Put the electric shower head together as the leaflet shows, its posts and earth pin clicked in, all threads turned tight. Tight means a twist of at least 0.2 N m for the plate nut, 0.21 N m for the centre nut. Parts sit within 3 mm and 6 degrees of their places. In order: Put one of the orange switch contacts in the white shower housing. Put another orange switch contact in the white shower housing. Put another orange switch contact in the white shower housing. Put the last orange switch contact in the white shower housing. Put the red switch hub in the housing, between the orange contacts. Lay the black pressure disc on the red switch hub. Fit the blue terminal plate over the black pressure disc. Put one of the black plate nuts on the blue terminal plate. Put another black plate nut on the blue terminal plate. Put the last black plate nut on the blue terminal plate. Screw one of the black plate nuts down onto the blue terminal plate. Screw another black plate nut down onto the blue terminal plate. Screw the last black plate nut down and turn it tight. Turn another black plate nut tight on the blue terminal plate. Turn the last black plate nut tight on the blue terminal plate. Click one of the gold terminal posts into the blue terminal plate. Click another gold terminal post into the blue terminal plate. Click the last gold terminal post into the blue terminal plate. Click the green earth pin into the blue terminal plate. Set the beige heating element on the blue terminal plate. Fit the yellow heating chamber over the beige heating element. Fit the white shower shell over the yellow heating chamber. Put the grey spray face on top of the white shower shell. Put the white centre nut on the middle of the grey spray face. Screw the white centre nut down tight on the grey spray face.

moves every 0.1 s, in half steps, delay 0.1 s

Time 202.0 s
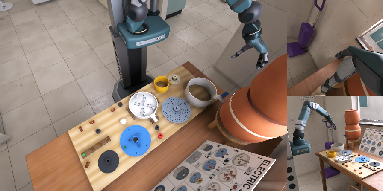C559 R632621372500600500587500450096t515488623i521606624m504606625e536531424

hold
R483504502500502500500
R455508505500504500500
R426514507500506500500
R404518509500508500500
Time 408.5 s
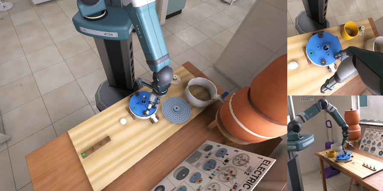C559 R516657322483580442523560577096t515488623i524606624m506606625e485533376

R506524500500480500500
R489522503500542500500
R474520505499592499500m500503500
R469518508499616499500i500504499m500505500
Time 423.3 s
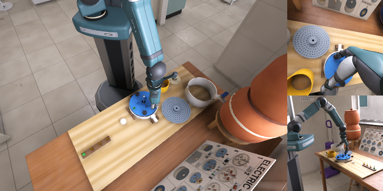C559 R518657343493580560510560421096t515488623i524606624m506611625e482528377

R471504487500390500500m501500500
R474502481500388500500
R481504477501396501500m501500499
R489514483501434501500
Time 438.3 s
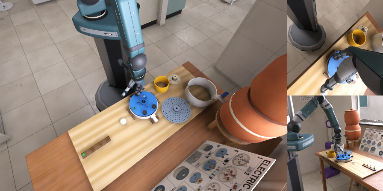C559 R487658348446580473571560536096t515488623i524603625m506603625e475520380

R485518531499622499500i499506498m501508500
R492518532500622500500m501509500
R499518531503622500500i498507497
R508518531504622502500m500510499
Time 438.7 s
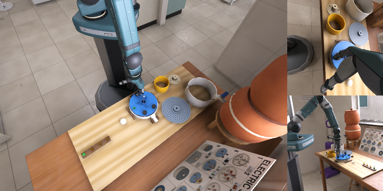C559 R486658356445581521575559469096t515488623i525603625m507603625e473518380

R515518530504624502500i498508497m500511499
R521516525504624502500i498509496m500513498
R524516519507622502500m500514498
R529516511508622503500i499510496m500514498
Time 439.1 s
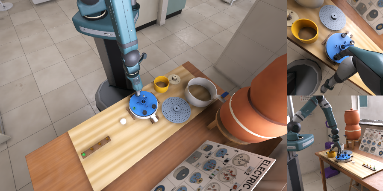C559 R492658362483582555526557422096t515488623i523603625m506602625e473517381

R531516506508622503500m500515498
R530516499507622502500i500510496m501516498
R530518491507622502500i500510496m501517498
R527518485507622502500
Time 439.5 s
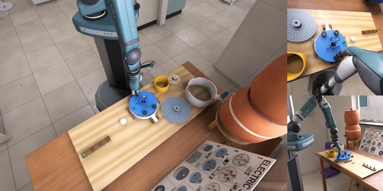C559 R501658361533581549459559431096t515488623i523605625m506603625e474517383

R525518479507622502500i501509496m502518497
R519520474506622503500i501509496
R512520472504622502500m502518497
R506522472501614501500m502518497
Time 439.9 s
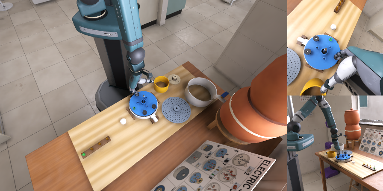C559 R506658354559580509421560488096t515488623i524607624m507604625e476517384

R502522482500574500500
Ri500507497m501518496
Ri500505497m501519496
Ri500504498
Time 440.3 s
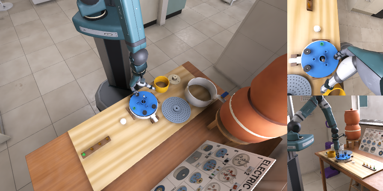C559 R506658350558581491421559514096t515488623i524607623m507605625e477518383

R500518503i499500500m500520496
R500506503i499497502
R500494503497496497500i499494503
R500494514497456497500i500498501m499520495
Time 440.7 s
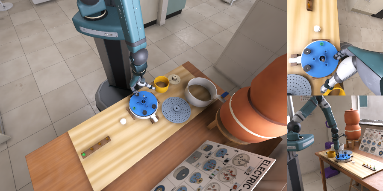C559 R506657350559581492420559513096t515488623i523605624m507610626e477517384

R497500528497410497500m499515495
R491504534497386497500i500502499m500509496
R485504531499382499500i500502500m500506498
R478504526499382499500m501504498
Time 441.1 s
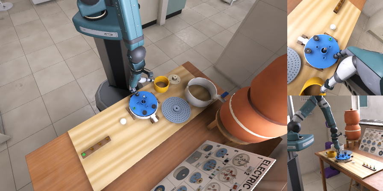C559 R504656358550580533433560456096t515488623i524605624m506616624e475516385

R471504522499380499500m501502499
R470504515500380500500m501500500
R469504508500382500500m501499500
R466504502500382500500m501497501
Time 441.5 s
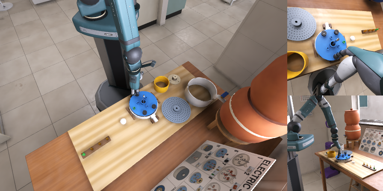C559 R497656363507580560490560421096t515488623i524606624m506614624e473516383

R466502496500382500500m501497501
R468502489500380500500m501497501
R471502481500380500500m501496501
R475500477500382500500m500496500
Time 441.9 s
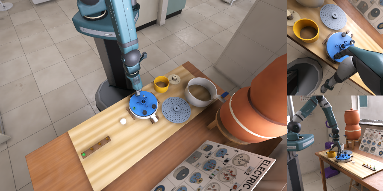C559 R488657360459580544554560441096t515488623i524606624m507609625e472517381

R481500471500382500500
R487500469500380500500m499498500
R495500466500382500500
R502500468500382500500
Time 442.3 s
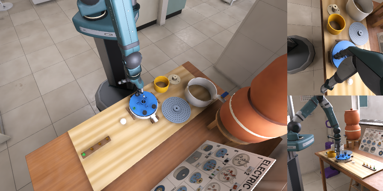C559 R485657352440580498580560503096t515488623i524606624m506606625e473518381

R511500468501380501500
R516500471500380500500
R523500475500382500500
R527500479500382500500
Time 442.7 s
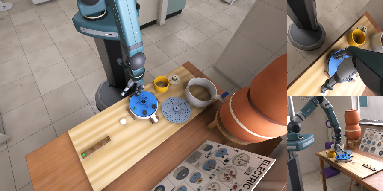C559 R489657344463580453550560563096t515488623i524606624m506606625e475519381

R529502487500390500500
R519514493500428500500
R506524500500480500500
R489522503500544500500
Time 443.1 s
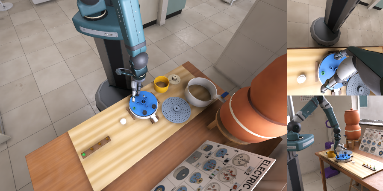C559 R494658342490580441512560579096t515488623i524604625m506603625e477520381

R474520505499592499500m500504500
R469518511497616500500i500504499m501506500
R470518518496622498500i500505498m501507500
R475518523496622498500i500506498
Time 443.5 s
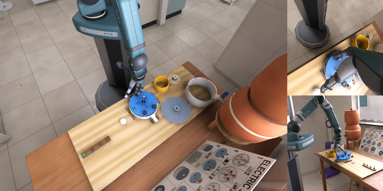C559 R488658346453580463562560551096t515488623i524602625m506602625e475520380

R480518528497622500500m501508500
R485518531500622500500i500508497m501510500
R492518532500622500500i500508497
R501518533501622501500i500508497m501511499
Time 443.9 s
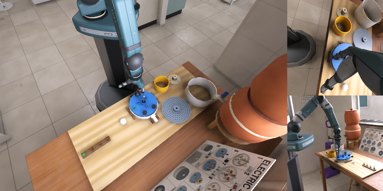C559 R486658354442581509579559485096t515488623i524603625m507602626e473519380

R508518531504622502500i499509497
R513518529504622502500i499510496m500512499
R521518525506622503500m500513498
R526518519507624502500i499511496m500514498
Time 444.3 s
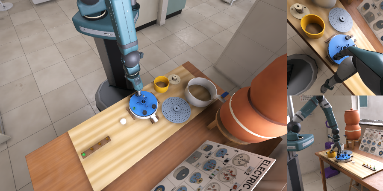C559 R490658361471582550541557429096t515488623i524603625m506602626e473517381

R529518513507622502500m500515498
R532518505508622503500i499511495m501516498
R531518498508622503500i500511495m501517497
R530518491508622503500m501518497
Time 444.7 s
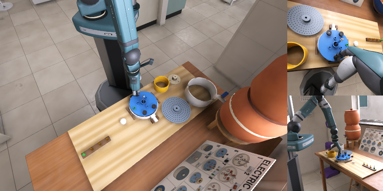C559 R499658362521581555474559423096t515488623i523605625m506602626e474517382

R527518485507622502500
R525520479506622503500m501519497
R519520474504622502500i501511495m502520496
R512520472504622502500
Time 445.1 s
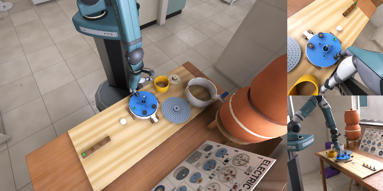C559 R505658356557580521426560471096t515488623i523606624m506603625e476517383

R506520472501614501500m502520496
R500520483500572500500m501520496
R497520494499530499500m501520496
R500520500499508499500i500509496m500521496
